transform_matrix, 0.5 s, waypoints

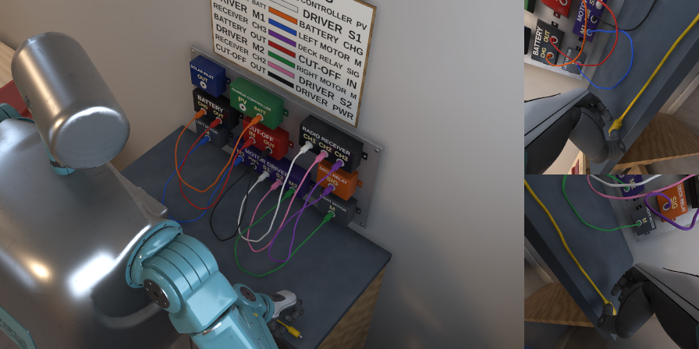R 287 -283 10, 4 -37 -93, 100 2 3, 10, tips 18 29 106, 17 65 108, 6 44 74. L 286 250 6, 4 37 -93, -100 0 -4, 10, tips 18 -29 107, 18 -65 108, 6 -44 75. Base. Camera -295 -671 1308, 52 42 -74, 64 -77 0
right matrix: -0.006 0.999 0.037 0.287 0.927 0.019 -0.375 -0.283 -0.375 0.032 -0.926 0.010; gripper: 0.010; thumb: 0.018 0.029 0.106; index: 0.017 0.065 0.108; middle: 0.006 0.044 0.074
left matrix: 0.012 -0.999 0.037 0.286 -0.928 0.003 0.373 0.250 -0.373 -0.039 -0.927 0.006; gripper: 0.010; thumb: 0.018 -0.029 0.107; index: 0.018 -0.065 0.108; middle: 0.006 -0.044 0.075
base: 0.000 0.000 0.000

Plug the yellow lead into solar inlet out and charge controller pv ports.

right matrix: 0.004 0.999 0.035 0.287 0.929 0.009 -0.370 -0.283 -0.370 0.034 -0.928 -0.002; gripper: 0.011
left matrix: -0.002 -0.999 0.044 0.287 -0.928 0.018 0.372 0.233 -0.372 -0.040 -0.927 -0.002; thumb: 0.017 -0.028 0.106; index: 0.018 -0.066 0.108; middle: 0.006 -0.044 0.074
